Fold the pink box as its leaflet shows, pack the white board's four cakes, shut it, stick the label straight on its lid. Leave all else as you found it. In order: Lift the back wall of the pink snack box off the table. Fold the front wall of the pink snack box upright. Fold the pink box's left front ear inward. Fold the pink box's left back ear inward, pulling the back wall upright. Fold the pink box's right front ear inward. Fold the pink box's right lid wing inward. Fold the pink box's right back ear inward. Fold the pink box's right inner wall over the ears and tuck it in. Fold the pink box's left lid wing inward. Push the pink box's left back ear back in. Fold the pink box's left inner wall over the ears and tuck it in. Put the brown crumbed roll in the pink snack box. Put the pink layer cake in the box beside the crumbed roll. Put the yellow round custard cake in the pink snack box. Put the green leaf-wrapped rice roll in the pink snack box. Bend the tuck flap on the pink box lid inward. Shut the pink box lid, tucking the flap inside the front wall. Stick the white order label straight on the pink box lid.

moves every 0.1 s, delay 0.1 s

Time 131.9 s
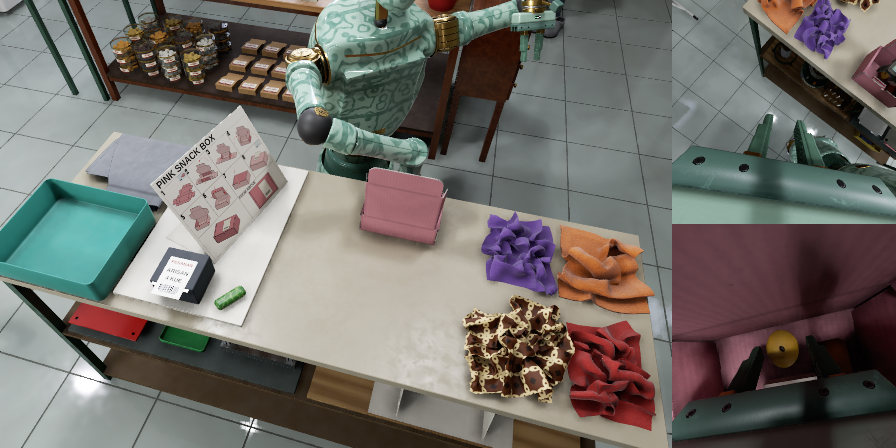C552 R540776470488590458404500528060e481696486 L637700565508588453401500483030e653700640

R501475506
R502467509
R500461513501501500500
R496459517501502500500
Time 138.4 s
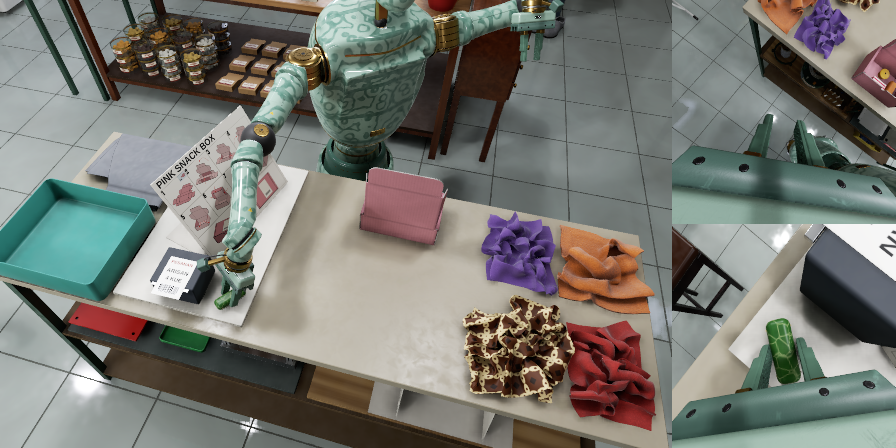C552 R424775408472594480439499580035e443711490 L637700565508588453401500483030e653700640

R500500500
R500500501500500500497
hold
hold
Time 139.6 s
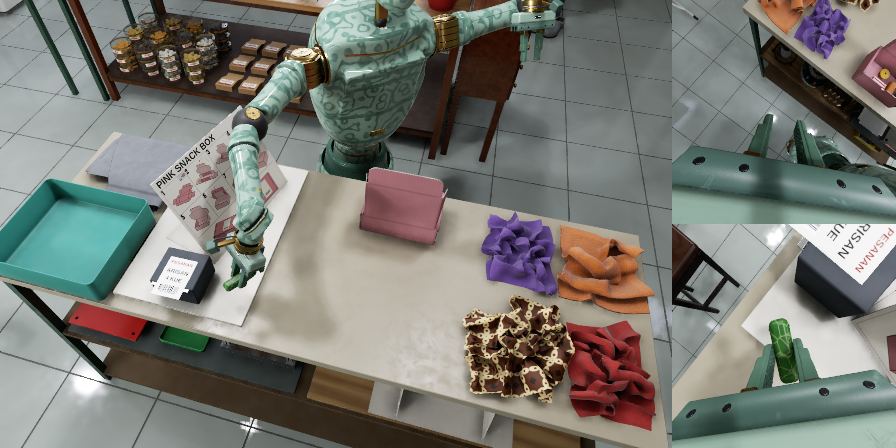C552 R434758413471595486440493580026e438700492 L637700565508588453401500483030e653700640

R540470531510500502500
R538471535510500502500
R537471537509500501500
R535472539508499501500
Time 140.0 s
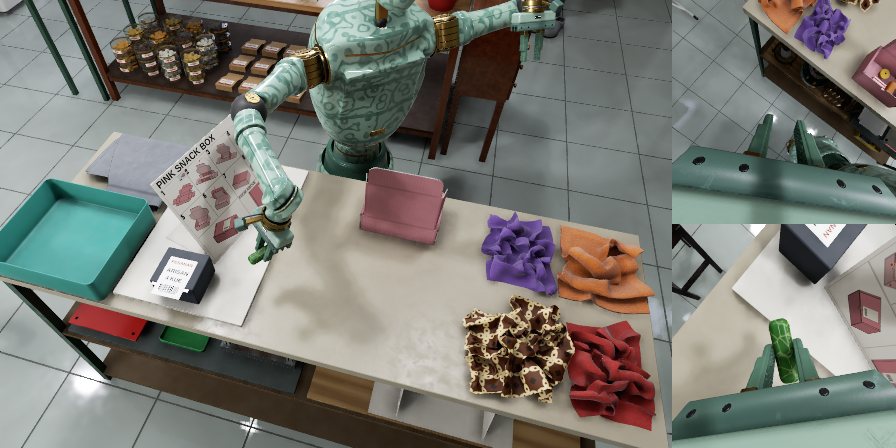C552 R450746426468595499440481578027e439690493 L637700565508588453401500483030e653700640

R534473540507498500500
R533474541506498500500
R533475542505498500500
R534476542504497500500
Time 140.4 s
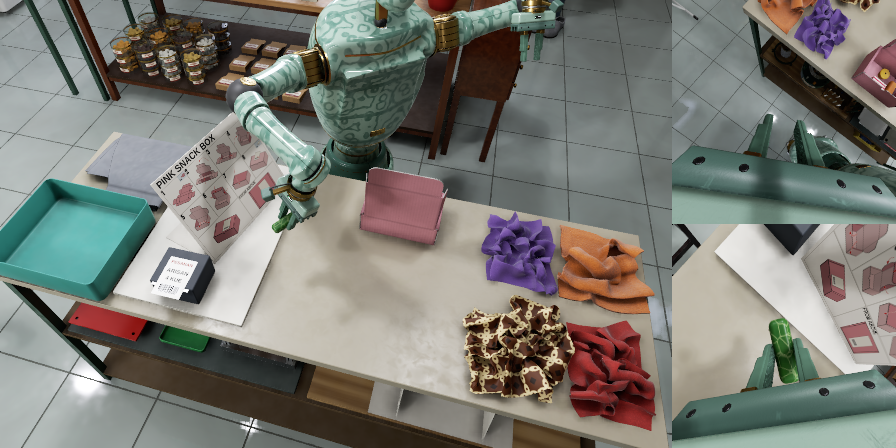C552 R464735443467594506438474575027e437682497 L637700565508588453401500483030e653700640

R534477542503496499500
R535478543501495499500
R536479542500495499500
R538481541499494498500
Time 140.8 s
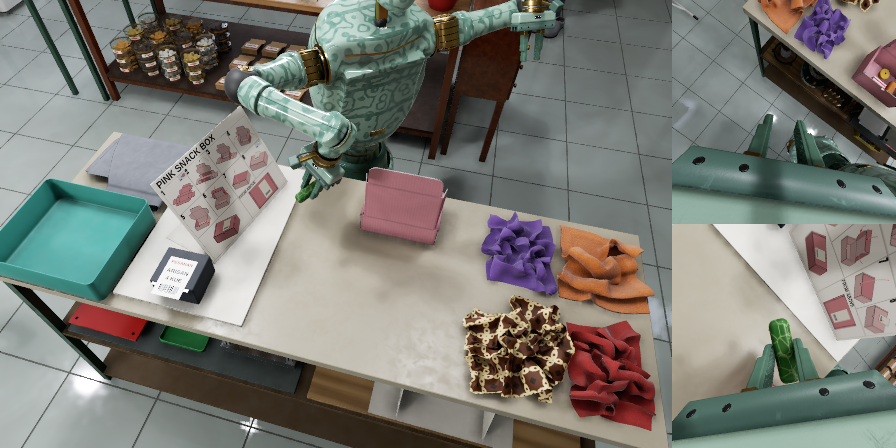C552 R478726460467594505434473570027e437675500 L637700565508588453401500483030e653700640

R540484540498492498500e510487502
R541488539496491498500
R545490537494491497500
R548496533494490497500
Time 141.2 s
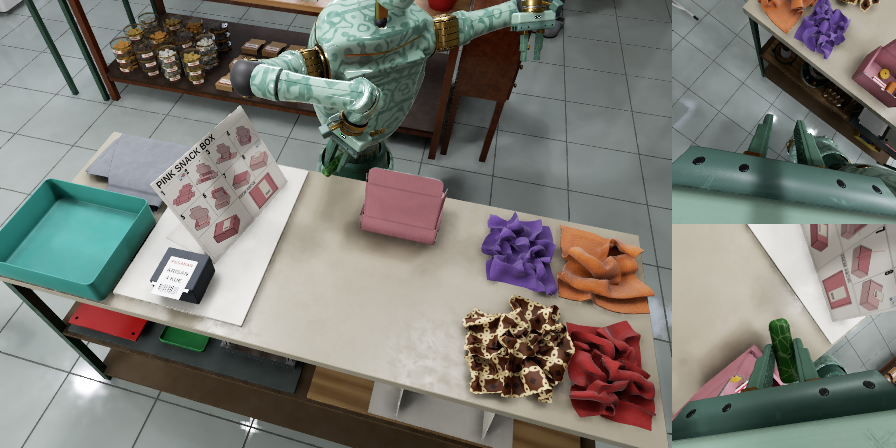C552 R495719477469595496425479563027e441670500 L637700565508588453401500483030e653700640

R550500528493489497500
R552507522493488497500
R553513516493488496500
R552521509494489496500
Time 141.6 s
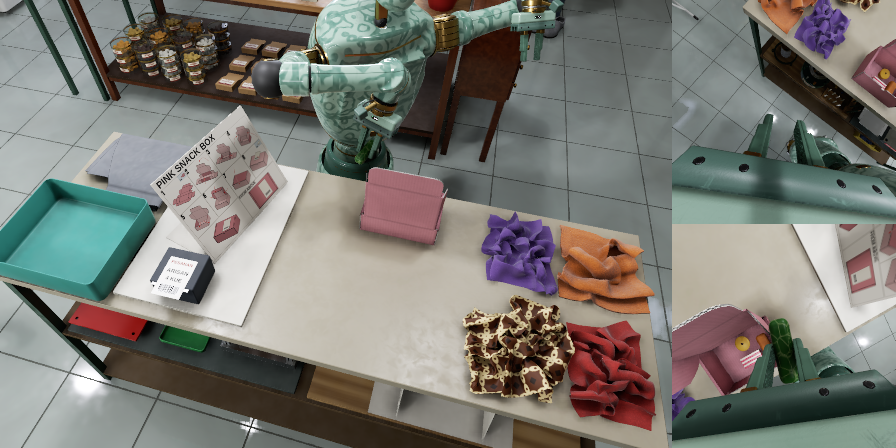C552 R516721487475595481416488552027e455668497 L637700565508588453401500483030e653700640

R550526503495490497500
R547532496496491497500
R544536491496491496500
R540540487497492496500
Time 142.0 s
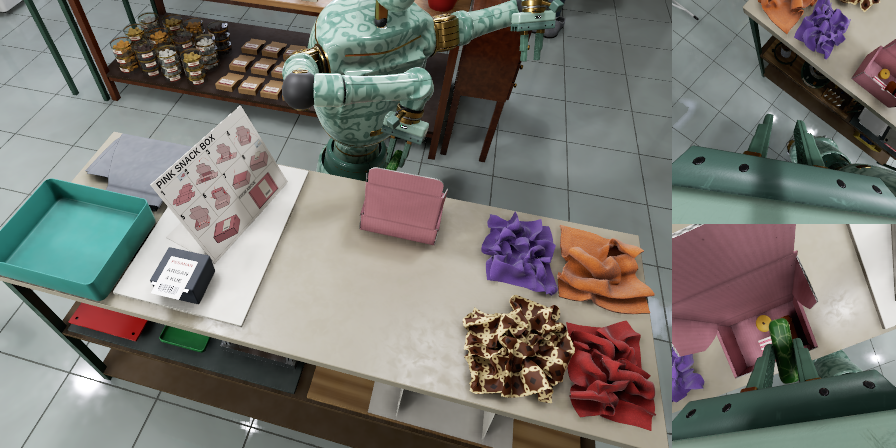C552 R536732487481594471409495540027e473673492 L637700565508588453401500483030e653700640

R536542485499493497500
R533546483500493497500
R528543483499494497500
R517528489499496498500
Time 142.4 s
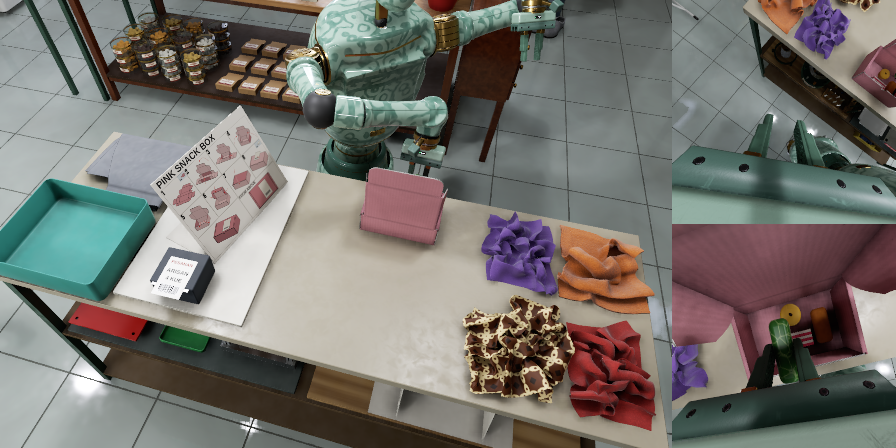C552 R550751480488594468405498531027e485685489 L637700565508588453401500483030e653700640

R507510496
hold
hold
hold
hold
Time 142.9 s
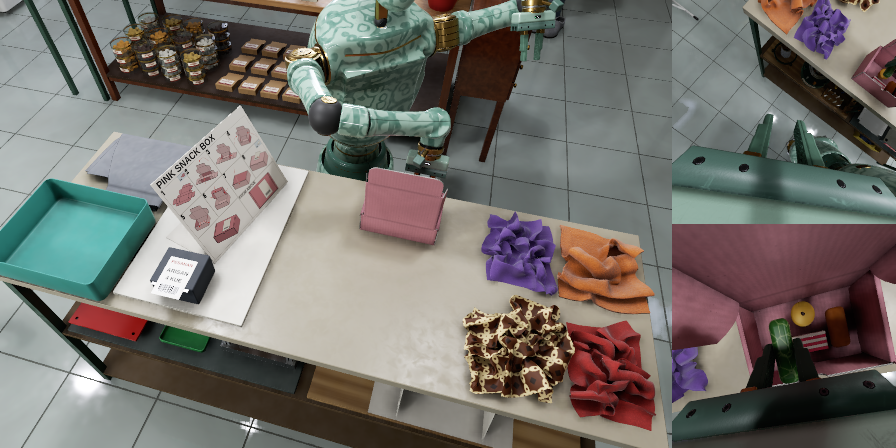C552 R554755478490594467404500529026e488690489 L637700565508588453401500483030e653700640

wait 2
R501499500
hold
R500499501
hold
R500506497
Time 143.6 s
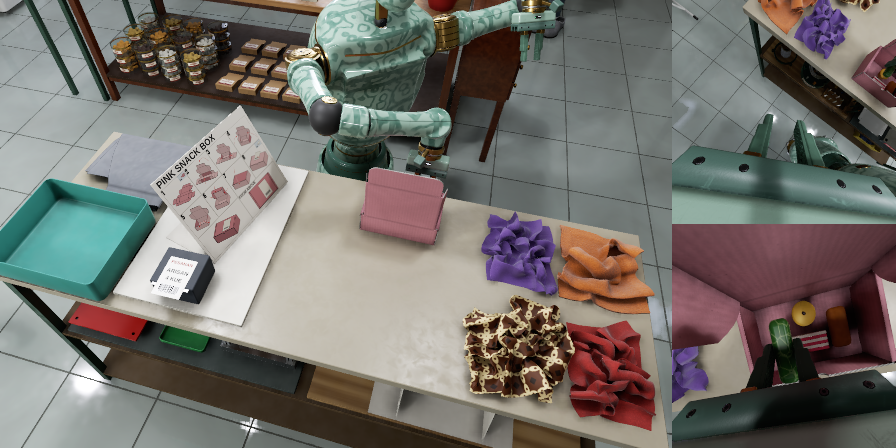C552 R554755478490594467404500529026e488690489 L637700565508588453401500483030e653700640

R503517490
R504526485
R504529485
R503528489
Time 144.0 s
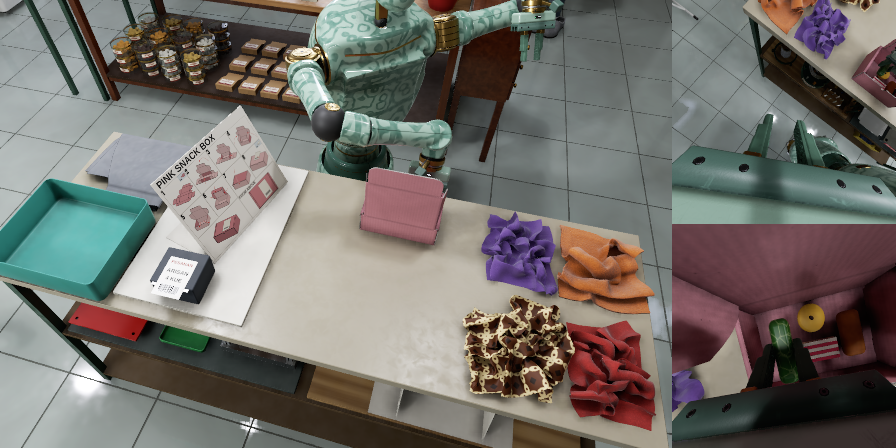C552 R555764474490594467404500529027e490695488 L637700565508588453401500483030e653700640

R502527493
R501523497
R500519499
R500512500
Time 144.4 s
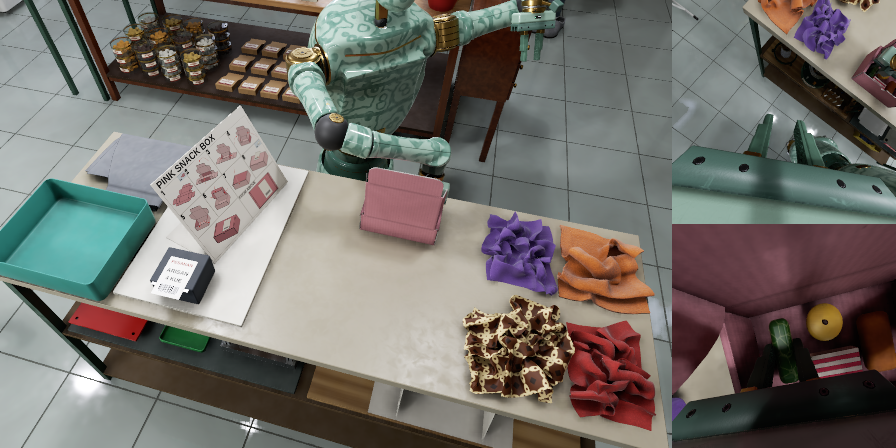C552 R556774471490594467404500529027e491702488 L637700565508588453401500483030e653700640

hold
hold
R499499500
hold
R499499501500500500515
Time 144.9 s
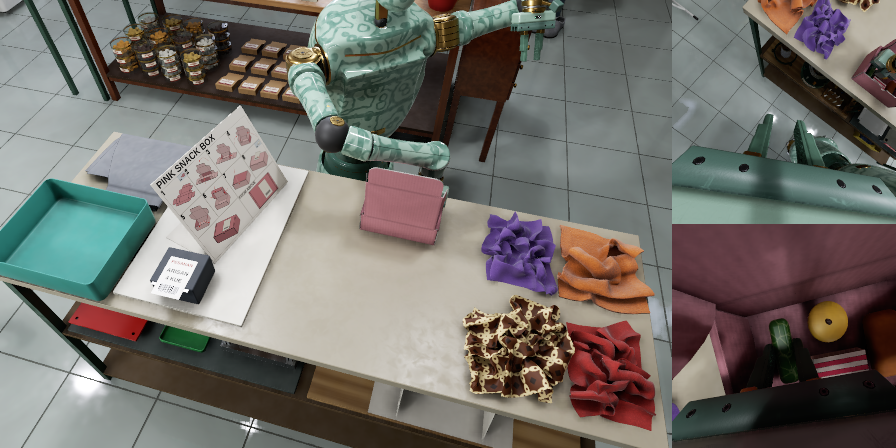C552 R556777471490594467404500529026e492705488 L637700565508588453401500483030e653700640

R500497501
R500493501
R500487502
R498478505
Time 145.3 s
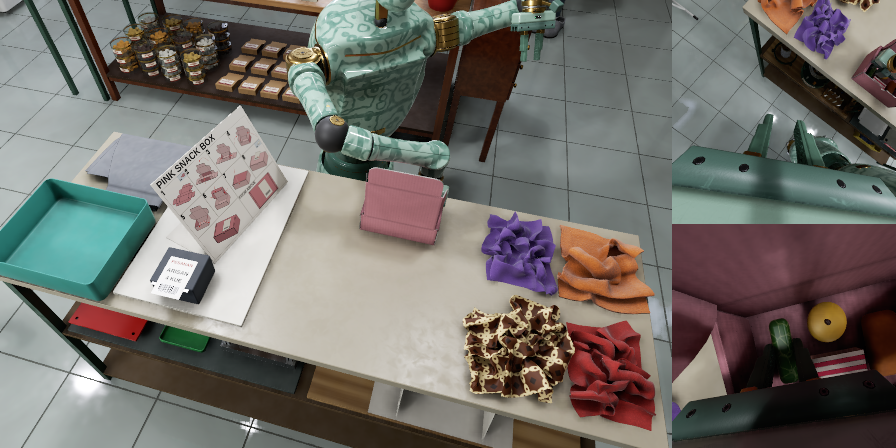C552 R556776471490594467404500529026e492704488 L637700565508588453401500483030e653700640

R497470508
R496464511500498501500
R495461514501494503500
R493461514501489505500
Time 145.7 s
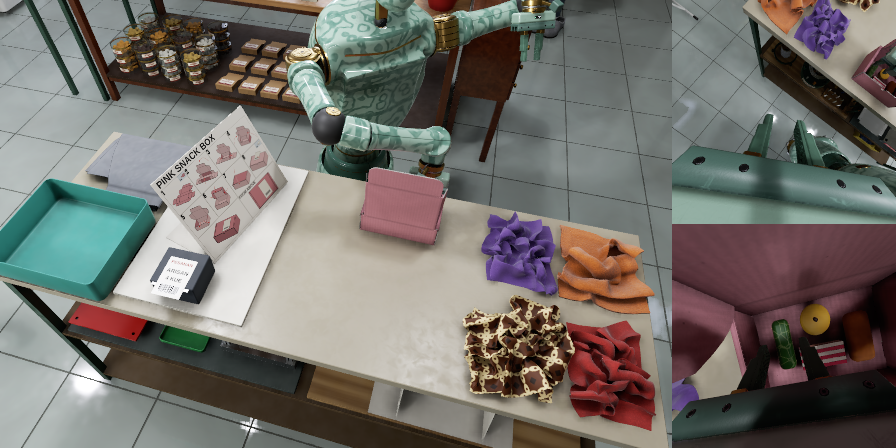C552 R555762475490594467404499527041e489693489 L637700565508588453401500483030e653700640

R492462512501483507500
R490463510502477510500
R489464508502471512500
R489465507502468514500
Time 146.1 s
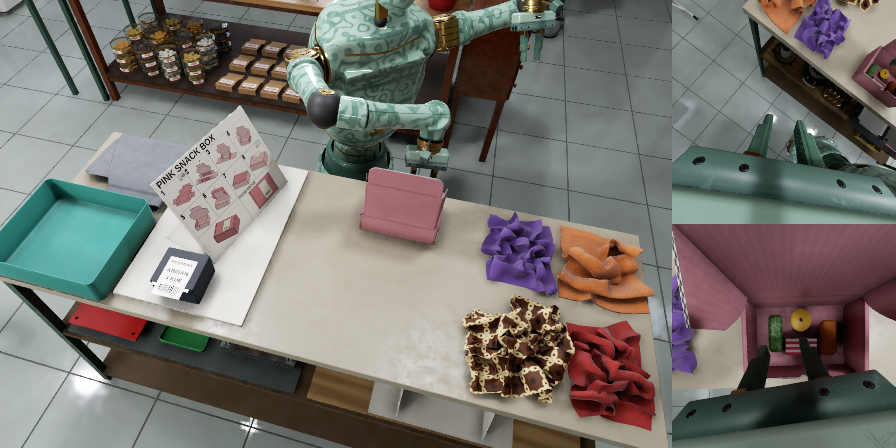C552 R552748479489593466401490504041e487683490 L637700565508588453401500483030e653700640

R489465506503467514500
R489466506503468514500
R489466506502468514500
R490466506502468514500
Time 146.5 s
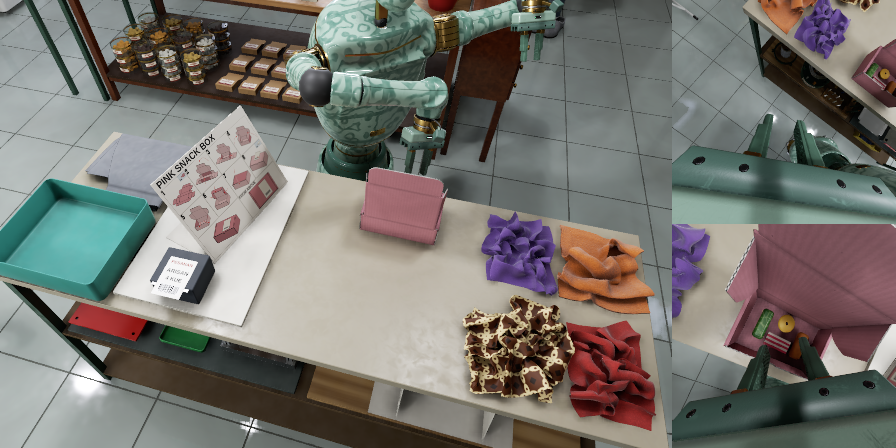C552 R546732482487592463417470452041e481668496 L637700565508588453401500483030e653700640

R490465507502467514500
R489465507502467514500
R489465506502467514500
R491473504502474511500
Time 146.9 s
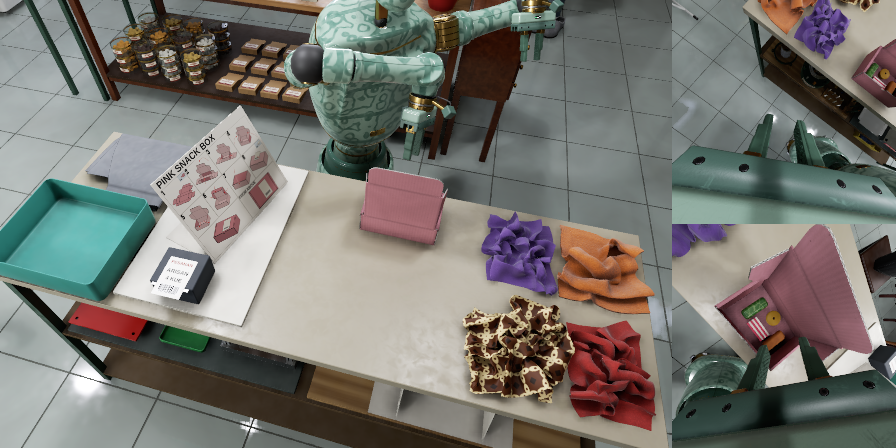C552 R542717484487591460456459420041e476657503 L637700565508588453401500483030e653700640

R496486502
R499497501501497502500
hold
hold
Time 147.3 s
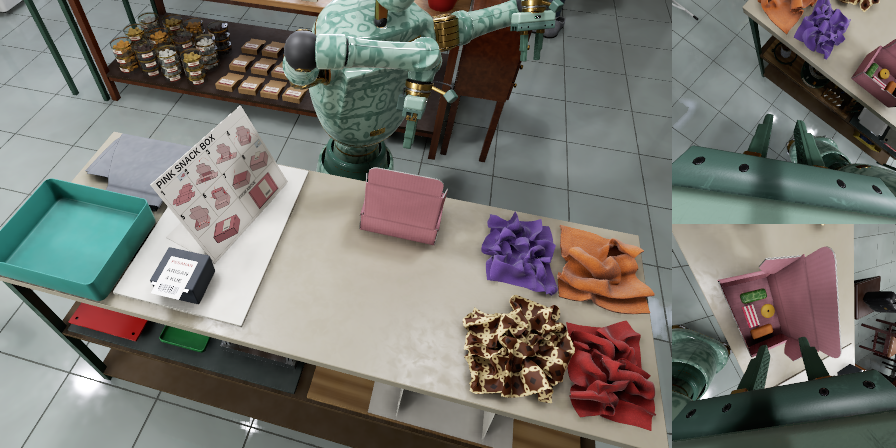C552 R541712485488591460474458413041e475655505 L637700565508588453401500483030e653700640

hold
hold
R493495479501500499540
R486492458503499498540
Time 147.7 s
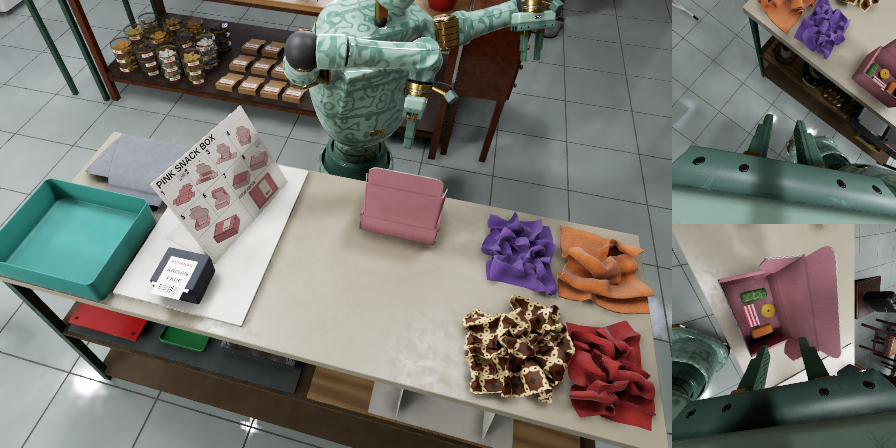C552 R541712485488591460474458413044e475655505 L637700565508588453401500483030e653700640

R482495450506499498540
R484501453507500498524
R487509459508500498500
R489516463510500497500
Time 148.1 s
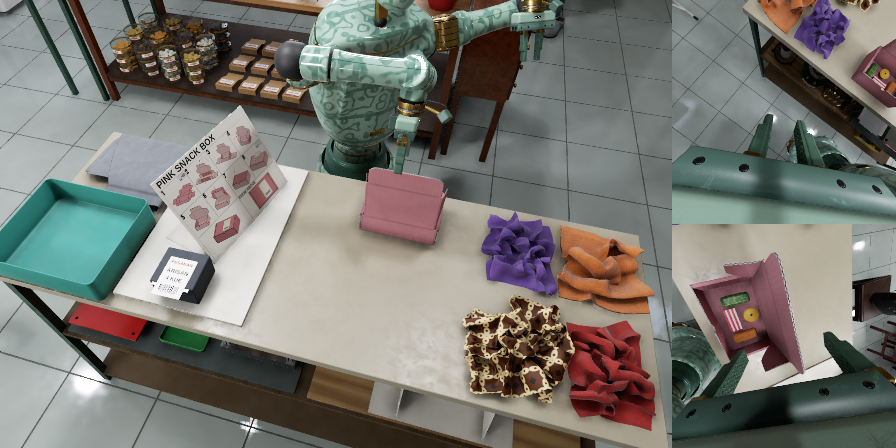C552 R534711464491594468473467409106e469659501 L637700565508588453401500483030e653700640

R489522466511500497500
R491524472511500496500
R494527482510500496500
R497529491509500497500
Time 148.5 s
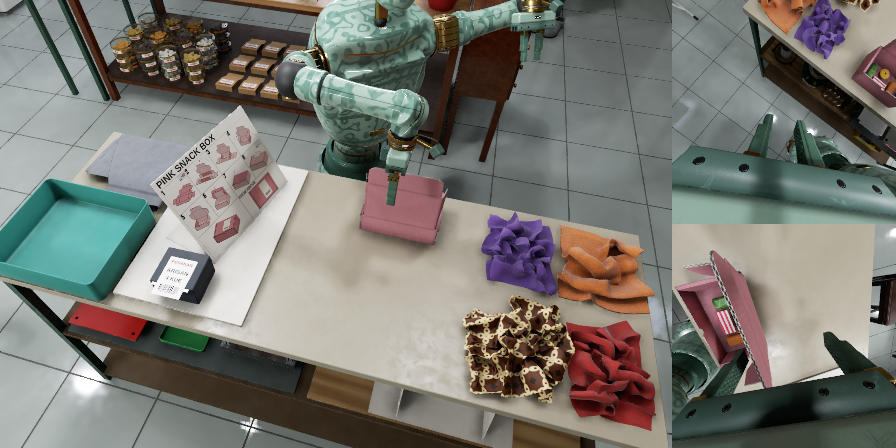C552 R530720451496599485472484405106e469668495 L637700565508588453401500483030e653700640

R499528497504500499500
R500524499497500501500
R500514502487500503500
R501505506480500505500
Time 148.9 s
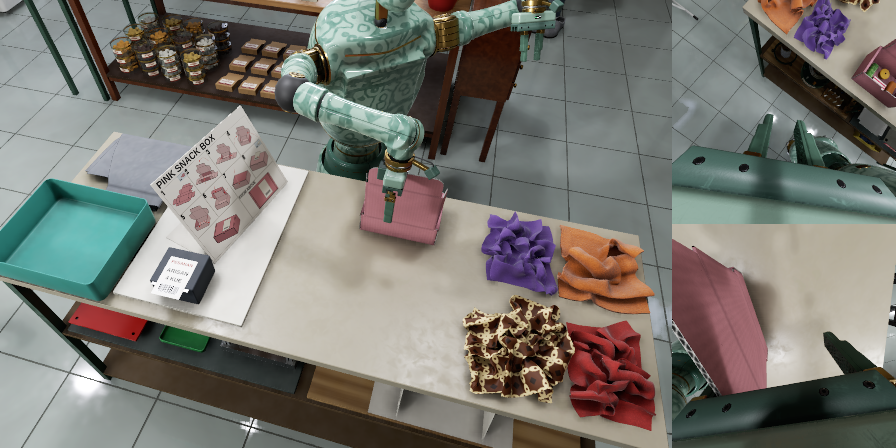C552 R530731450496599487472486405106e468675492 L637700565508588453401500483030e653700640

R502508510478500507500
R503516512480500506500
R503526509483500505500
R502526504485500504500
